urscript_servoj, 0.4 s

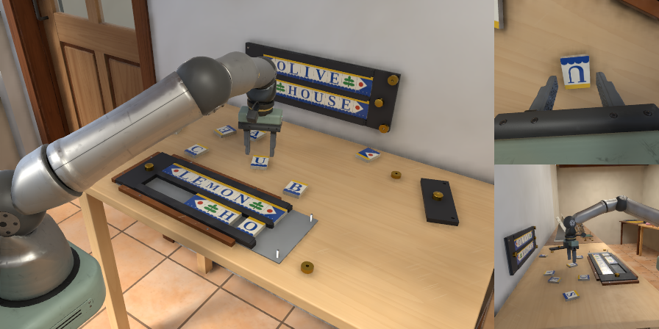R joints 39 61 59 76 -53 71 -4, 659 -90 904, 0 0 -100, -44 90 0, 56. Torso joints 510. Base. Camera -205 -672 1512, 69 50 -53, 59 -81 0
servoj([0.6891, 1.0720, 1.0245, 1.3325, -0.9192, 1.2334, -0.0655])
rq_move(125)
set_torso([0.510])
set_base([0.000, 0.000, 0.0000])

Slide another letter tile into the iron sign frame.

servoj([0.6851, 1.0868, 1.0085, 1.3382, -0.9288, 1.2080, -0.0606])
